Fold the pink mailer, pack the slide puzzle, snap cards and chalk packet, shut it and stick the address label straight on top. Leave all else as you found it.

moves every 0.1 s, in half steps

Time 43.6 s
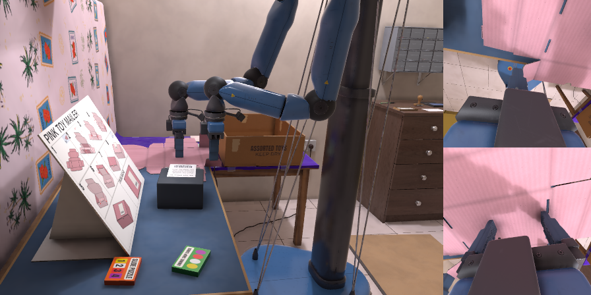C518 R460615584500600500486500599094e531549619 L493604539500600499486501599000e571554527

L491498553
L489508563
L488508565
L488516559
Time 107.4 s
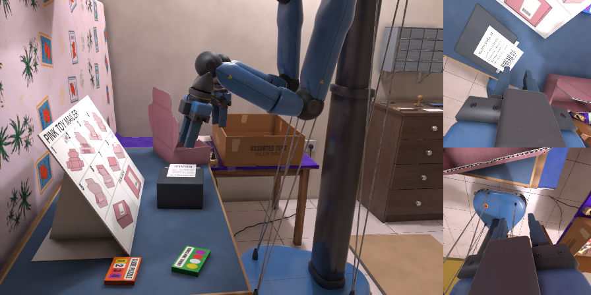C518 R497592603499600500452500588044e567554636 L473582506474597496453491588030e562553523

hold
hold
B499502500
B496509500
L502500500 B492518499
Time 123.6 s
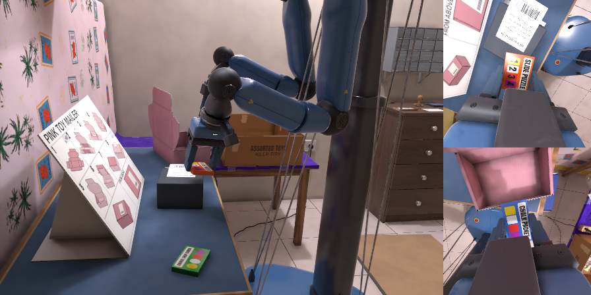C518 R485582589475597497455491589049e575551598 L485586473476595522593515535054e569554490

B485449498
B485449498
B486451498
B486453498
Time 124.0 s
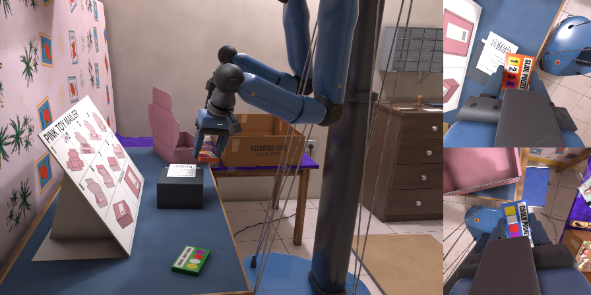C518 R489582613475597497455491589049e579551621 L488586497477595522593515534054e573554513

B487454498
B488457498
B489461499
B490466499
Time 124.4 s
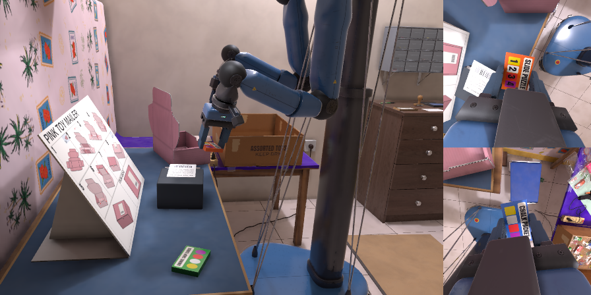C518 R492582633475597497456491589049e583551640 L491586517477595522593515534054e576554533

B491470499
B493475499
B494480499
B496485499
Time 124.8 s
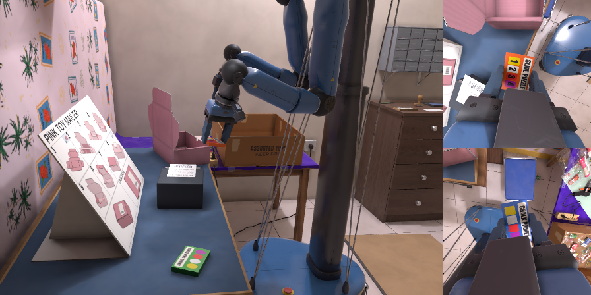C518 R495582645475597497456491589049e585551652 L493586529477595522593515533054e577554545

B497491499
hold
hold
L498500502
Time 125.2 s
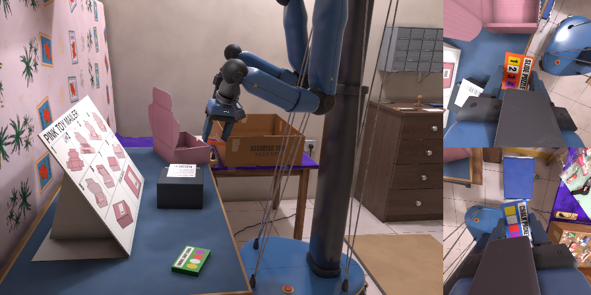C518 R495582648475597497456491589049e586551655 L493586532477595522593515533054e578554547

L479490531502498498500
L462482563503496496500
L453488582503494494500
L448500585505494495500
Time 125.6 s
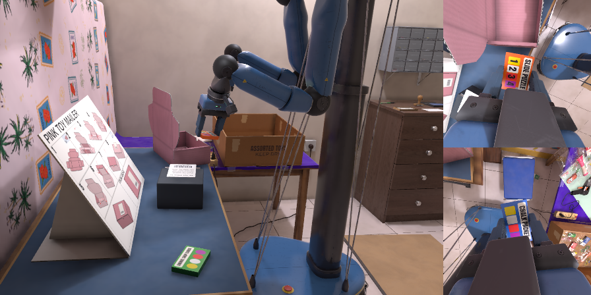C518 R495582647475597497456491589049e586551655 L486584543479595522592512536054e573554545

L447508585505494495500
L449508583505492495500
L449508583507492495500
L448510585507494495500
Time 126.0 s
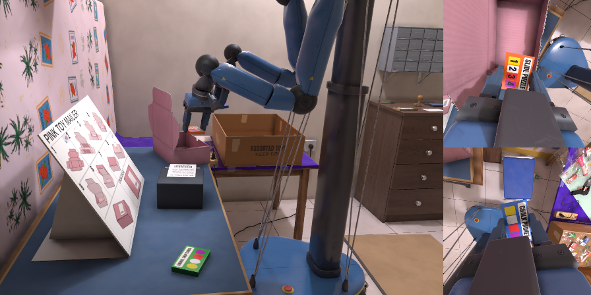C518 R495582647475597497456491589049e585551655 L474586561481595525591507542054e561553546

L448510587505494495500
L448512585505494495500
L451524580505494495500
L457538568505494495500
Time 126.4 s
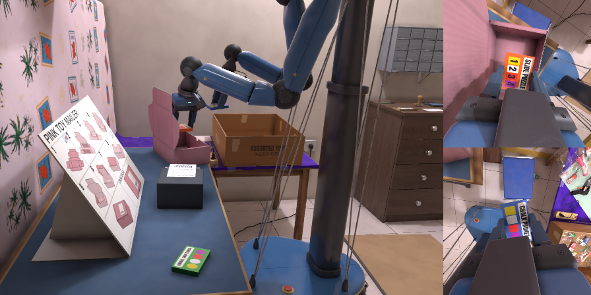C518 R495582647475597497456491589049e586551655 L462590580485595527589501546054e549550550

L474556538
L492572511
L500580500
L502578498
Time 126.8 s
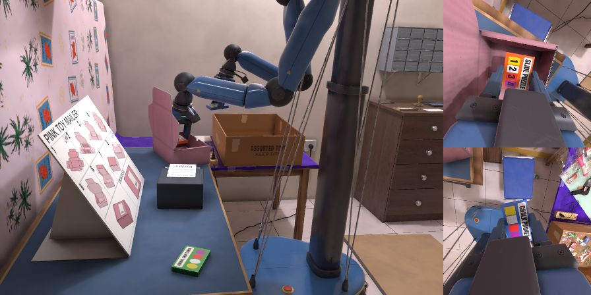C518 R495582647475597497456491589049e586551655 L459605585486595528588499547054e545549552

L502556498
L500532498500500500515
L500514498
hold
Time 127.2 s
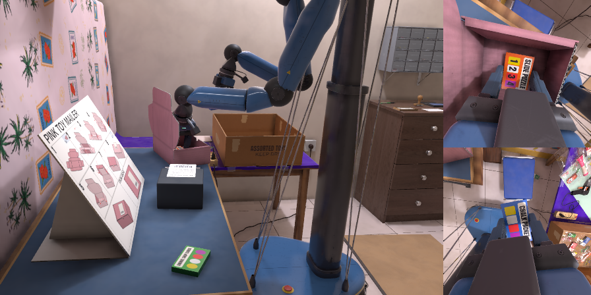C518 R495582647475597497456491589049e586551655 L459613585486595528588499547056e545549552

hold
hold
hold
L500464500
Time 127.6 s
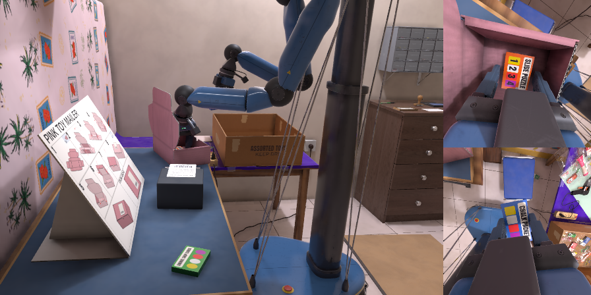C518 R495582647475597497456491589049e586551655 L459613585486595528588499547069e545549552

L500428500
L500414500
L505420495498496500514
L526442465494482499500
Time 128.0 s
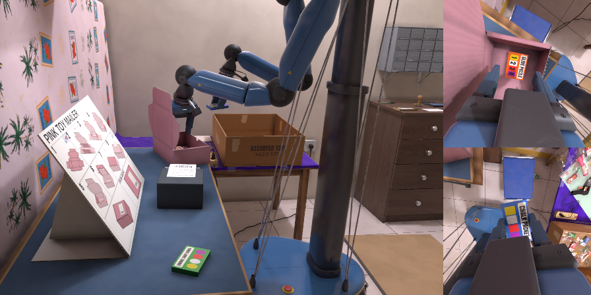C518 R495582647475597497456491589049e585551655 L459596585485595527588500548069e546549552

L547468434492466499500
L553486417492458499500
L552494411492456501500
L547496408494456501500
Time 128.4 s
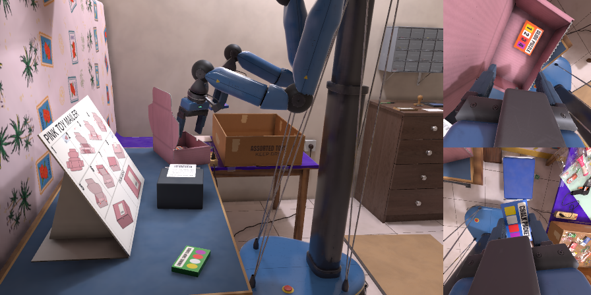C518 R495582647475597497456491589049e585551655 L471592566478596515567504574083e560553548

L541498405494454499500
L533500402494456499500
L525500401496458499500
L519498400498458500500
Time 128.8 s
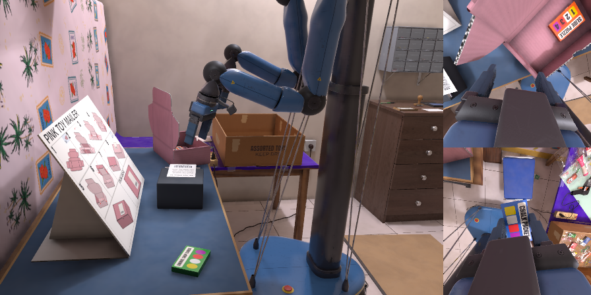C518 R495582647475597497456491589049e586551655 L478591547475597506543506590083e570554546

L514498397498458498500
L510498396498460498500
L506498396498462498500
L502500395498462500500
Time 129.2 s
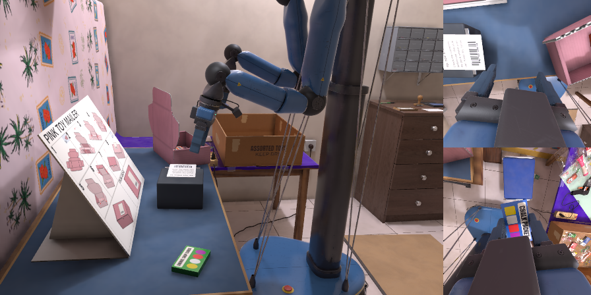C518 R495582647475597497456491589049e586551655 L480591522475597497511506599083e570554545

L500500397498462500500
L500500397498462500500
L500498397498462500500
L502500397498462502500
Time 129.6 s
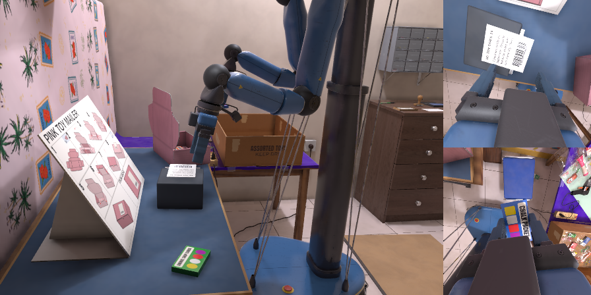C518 R495582647475597497456491589049e586551655 L480590502477597491486506599083e564553541

L502502395498462502500
L504502397495462503500
L504502397495462503500
L504504397497462506500
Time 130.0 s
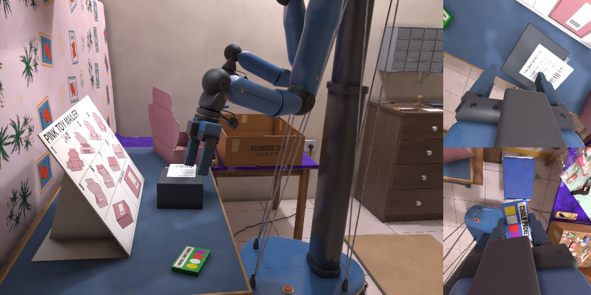C518 R495582647475597497456491589049e586551655 L481591479479596483458507590083e558552534

L504506397497462506500
L504508397495462505500
L504510397493464507500
L504512397493464507500
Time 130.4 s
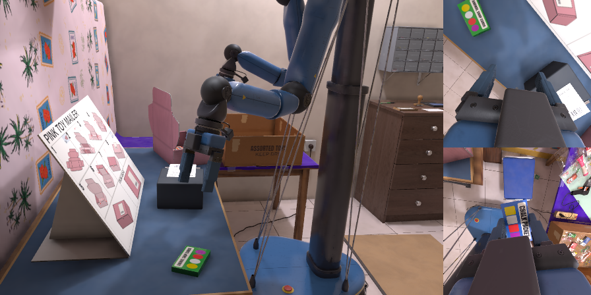C518 R495582647475597497456491589049e586551655 L482593456481595474434507575083e552549525

L503512399495464507500
L503514399495464509500
L503518399493464509500
L501520401493466509500
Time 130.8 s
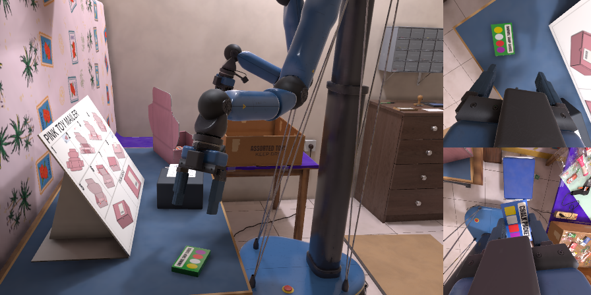C518 R495582647475597497456491589049e586551655 L484597434483592465416505553083e547543514

L501522403492466511500
L500530407492468511500
L501536415493472509500
L500524449495484505500
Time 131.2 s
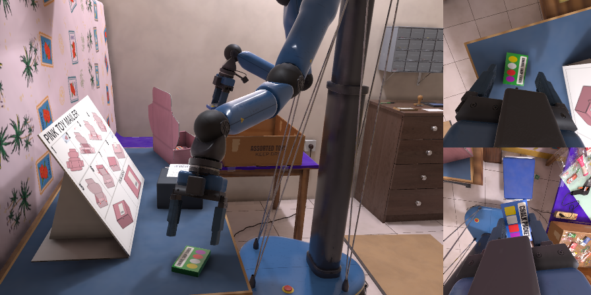C518 R495582647475597497456491589049e586551655 L484604412487589456405500530083e540534500

L498508484
L500500500498498502500
hold
hold
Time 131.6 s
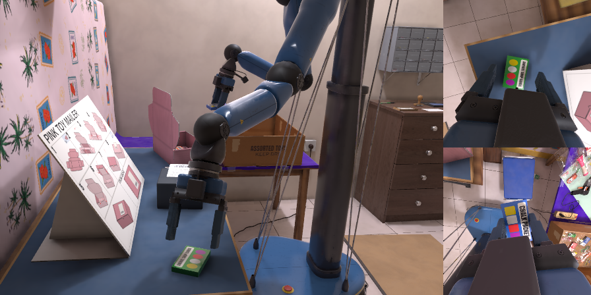C518 R495582647475597497456491589049e586551655 L484604411486588455404500529083e539532499

hold
hold
L502524498
L502544498
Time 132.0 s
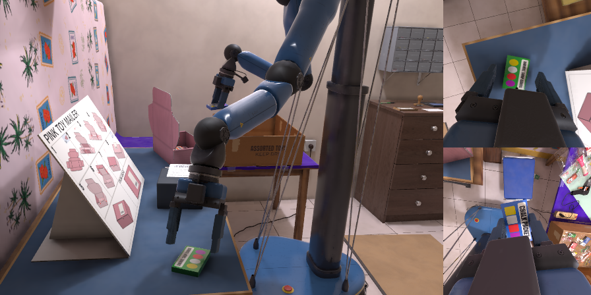C518 R495582647475597497456491589049e586551655 L484608411486588455404500529083e539532498

L502544500
L500536500
L500520500
hold
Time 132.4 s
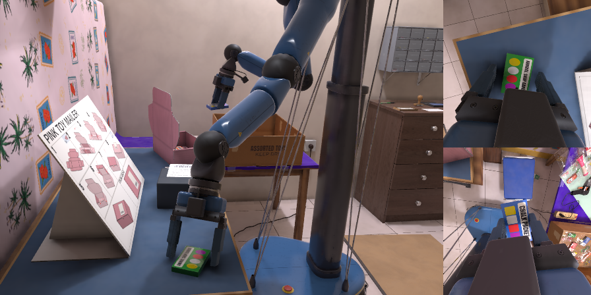C518 R495582647475597497456491589049e586551655 L484614411486588455404500529083e536527495

hold
L500504500500500500462
hold
hold
hold
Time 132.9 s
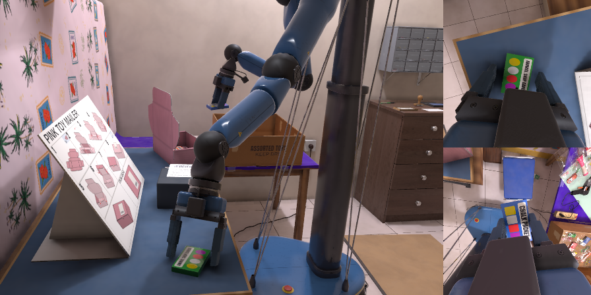C518 R495582648475597497456491589049e586551655 L484614411486588455404500529079e536527494

hold
L502504500
hold
hold
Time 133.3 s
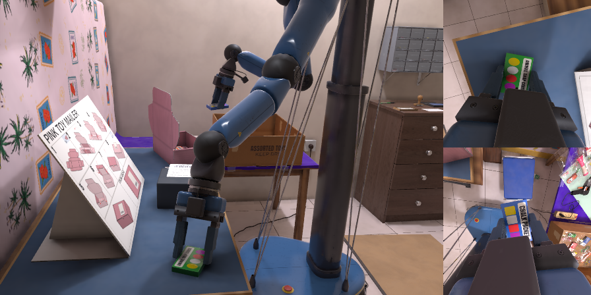C518 R495582647475597497456491589049e586551655 L484614411486588455404500529054e536527495

hold
hold
L502478498
L503454505
L502446527502504500500
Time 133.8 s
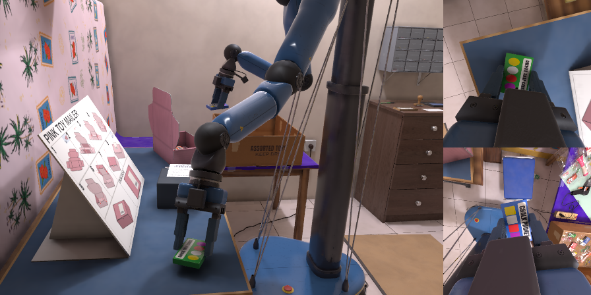C518 R495582647475597497456491589049e585551655 L485608412486588455404500529054e539531498

L506450556504508499500
L507454576504512499500
L506458590504514499500
L507464596504514499500
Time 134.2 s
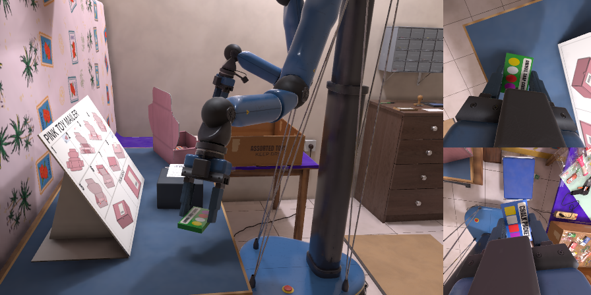C518 R495582647475597497456491589049e585551655 L486599427484590459407500537054e547543512

L507470598506514499500
L507474600506516499500
L504474604504516499500
L504476604504516499500
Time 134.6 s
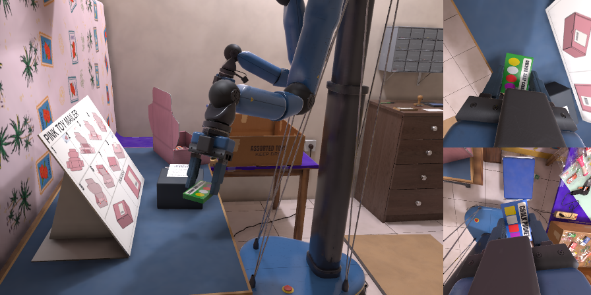C518 R495582647475597497456491589049e585551655 L487592452479591464412499548054e555550526

L502480604504516501500
L500484605502516500500
L500488605502516500500
L500490605502516500500
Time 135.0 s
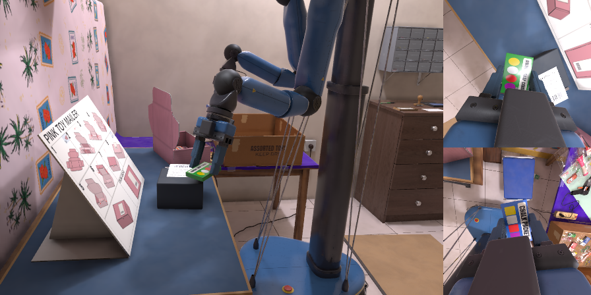C518 R495582647475597497456491589049e585551655 L487589475475592468419498558054e564553537

L500492605502516500500
L500494605500516500500
L500496607500516502500
L498496607500516502500
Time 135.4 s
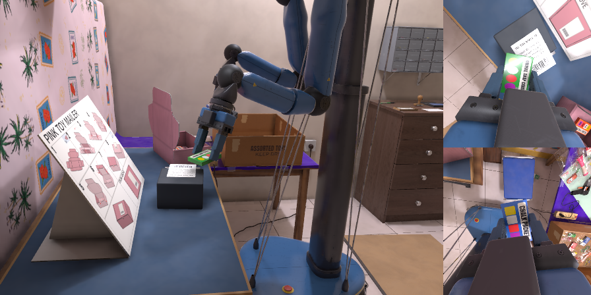C518 R495582647475597497456491589049e585551655 L487587498471591471426498567054e574554545

L498498605500516500500
L496502605500516500500
L494504606500516502500
L490502606500516502500
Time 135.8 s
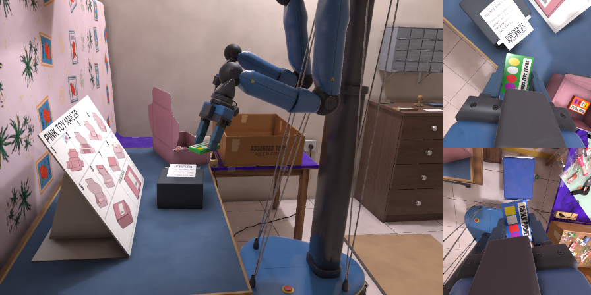C518 R495582647475597497456491589049e585551655 L486588521467591473434499575054e581554547

L484502605500516502500
L480504604500514502500
L474504605500514502500
L466504602498516502500
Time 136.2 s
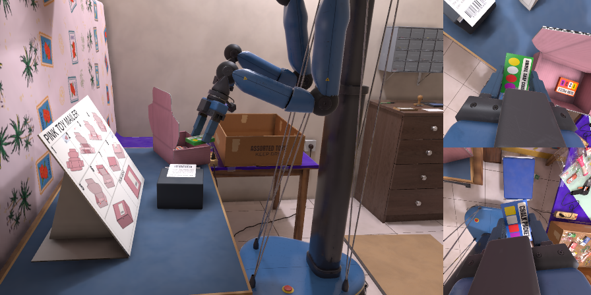C518 R495582647475597497456491589049e585551655 L481588541464590475442499581054e580554545

L459504599497516504500
L455510596499514504500
L453520592500514502500
L463538567498512502500
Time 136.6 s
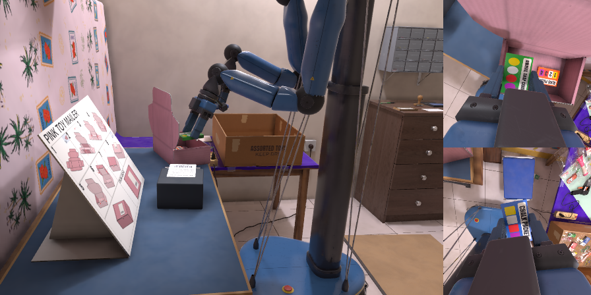C518 R495582647475597497456491589049e586551655 L472591561460589478451500587054e569554548

L483562532
L497578508
L502582500
L502568500
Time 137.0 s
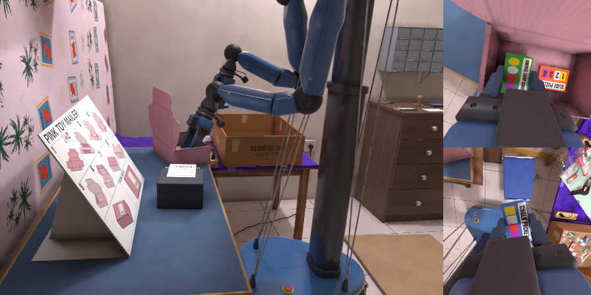C518 R495582647475597497456491589049e586551655 L470607565459588478453500588054e568554549

L500542500
L500520502502500500515
L500508502
hold
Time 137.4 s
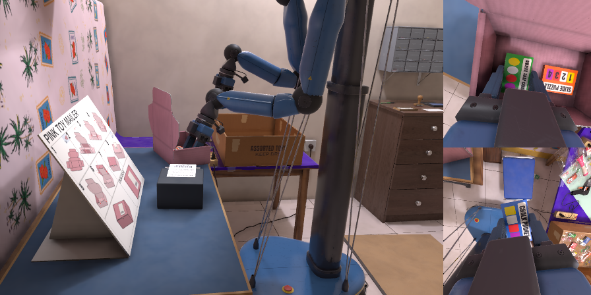C518 R495582647475597497456491589049e586551655 L470613565459588478453500588054e568554549

hold
hold
hold
hold
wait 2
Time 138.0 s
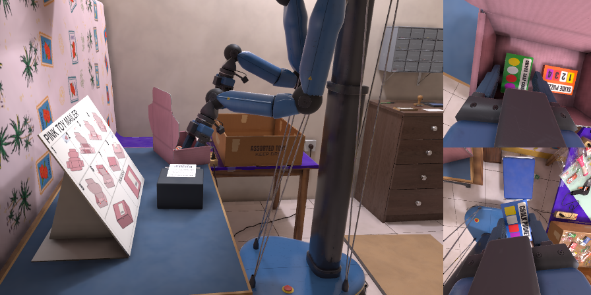C518 R495582647475597497456491589049e586551655 L469613566459588479453499588069e568554549

L500464500
R498500500 L498428500
L500418498
R497500493 L500420498500500500460
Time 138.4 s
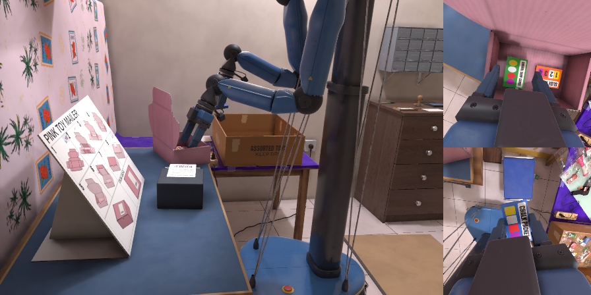C518 R495582647475597497456491589049e585551655 L469598565458588479453499588069e568554548

R479502464498500500500 L497424493510502500460
R460506433496498501500 L492428487522504499460
R452508420496498501500 L489432482531506499460
R450508417496498501500 L489434480536506500460
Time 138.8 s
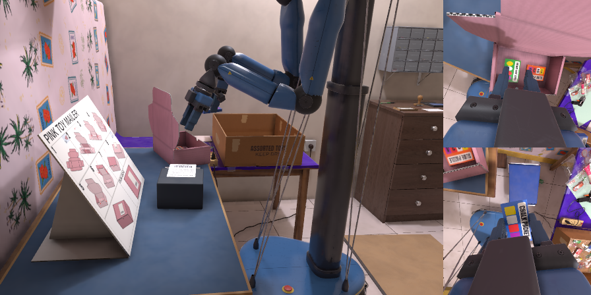C518 R486584633474596495456492589049e576553656 L468582563458591497456483588029e567554548

R450506417494498501500 L489434480538506500467
R452506418494498501500 L489432480538508500500
R454508418494498501500 L491430480538508500500
R452508418 L491430480538508500500
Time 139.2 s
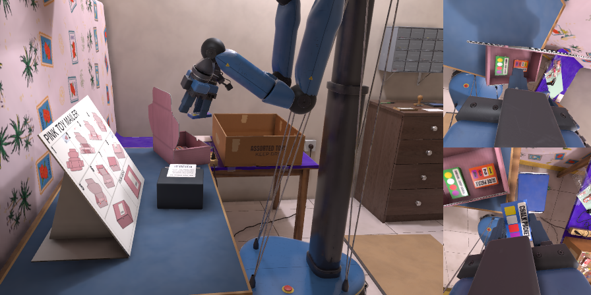C518 R476586615474596491455495589049e562554653 L466567558458587526461457581000e562553546

R450508417496498501500 L487432480540508500500
R452508418494498501500 L483432481542508500500
R452510418494498501500 L478436484542510500500
R452512420496498501500 L472440488542510502500
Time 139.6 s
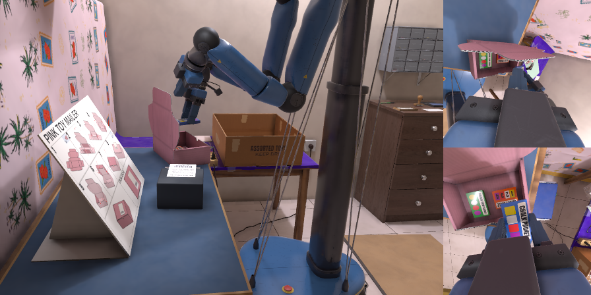C518 R465588596473596488453498588049e549553645 L462552554460573555467432566000e552551540

R455520426496498501500 L463448490542510504500
R461532435496500501500 L460456494540510506500
R477550462496500501500 L474474498526506504500
R492562489 L492490501
